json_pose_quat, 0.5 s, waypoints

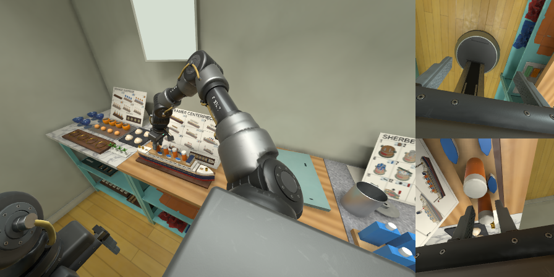R 622 -498 143, 34 2 -94, -6 100 0, 37. L 317 -20 268, 0 0 -100, 0 -100 0, 110. Base. Head -63 35. Camera 90 -79 630, 37 -73 -58, -89 -45 0
{"right": {"position": [0.622, -0.498, 0.143], "rotation": [0.174, -0.029, 0.984, 0.005], "gripper": 0.037}, "left": {"position": [0.317, -0.020, 0.268], "rotation": [0.000, -1.000, 0.000, 0.000], "gripper": 0.110}, "base": [0.000, 0.000, 0.000], "head": [-1.099, 0.619]}

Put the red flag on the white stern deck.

{"right": {"position": [0.619, -0.498, 0.178], "rotation": [0.173, -0.029, 0.984, 0.005]}, "left": {"position": [0.316, -0.020, 0.269]}}
